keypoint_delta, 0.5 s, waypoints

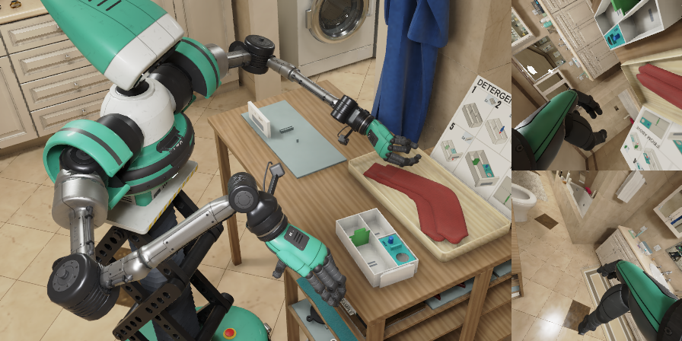R 38 807 685, 0 100 0, 92 0 -40, 96, tips 15 -12 123, 21 106 124, 4 106 125, -13 107 122, -28 104 102. L 361 959 1245, 97 24 -3, 8 -19 98, 29, tips 15 -25 124, 24 -69 125, 6 -69 125, -10 -40 66, -22 -39 60. Base. Camera 1196, -4 62 78, 100 7 0

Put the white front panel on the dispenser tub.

R500500500 L455539681496432385462481410t500500500r500500500l500500500 B500500500
